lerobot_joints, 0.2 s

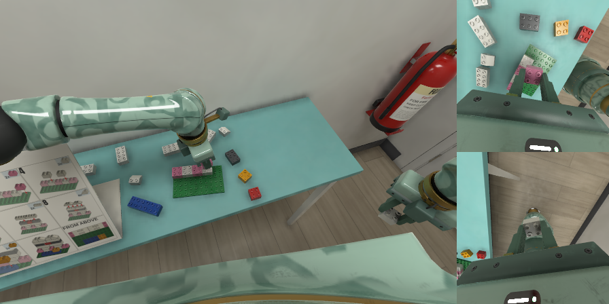R joints 73 105 -108 138 -137 71 -106, 200 -414 131, 1 1 -100, -81 -58 -1, 30. L joints 79 16 -100 93 97 -83 30, 425 9 110, 3 -11 -99, -96 -26 0, 30. Torso joints 399. Base. Head -9 57. Camera 115 -11 622, 53 -8 -84, -15 -99 0
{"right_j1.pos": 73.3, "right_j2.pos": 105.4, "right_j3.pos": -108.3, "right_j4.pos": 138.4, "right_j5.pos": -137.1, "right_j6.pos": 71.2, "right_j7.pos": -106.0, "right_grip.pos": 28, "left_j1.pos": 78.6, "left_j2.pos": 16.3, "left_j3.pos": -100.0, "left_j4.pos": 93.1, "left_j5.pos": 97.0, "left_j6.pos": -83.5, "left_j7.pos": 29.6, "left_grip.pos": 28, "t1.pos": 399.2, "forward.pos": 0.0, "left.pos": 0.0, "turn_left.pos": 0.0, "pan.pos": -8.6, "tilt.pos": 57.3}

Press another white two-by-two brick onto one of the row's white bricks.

{"right_j1.pos": 73.3, "right_j2.pos": 105.4, "right_j3.pos": -108.3, "right_j4.pos": 138.4, "right_j5.pos": -137.1, "right_j6.pos": 71.2, "right_j7.pos": -106.0, "right_grip.pos": 19, "left_j1.pos": 74.4, "left_j2.pos": 11.1, "left_j3.pos": -99.2, "left_j4.pos": 83.0, "left_j5.pos": 95.3, "left_j6.pos": -81.4, "left_j7.pos": 13.8, "left_grip.pos": 0, "t1.pos": 399.2, "forward.pos": 0.0, "left.pos": -0.2, "turn_left.pos": 0.0, "pan.pos": -8.6, "tilt.pos": 57.2}
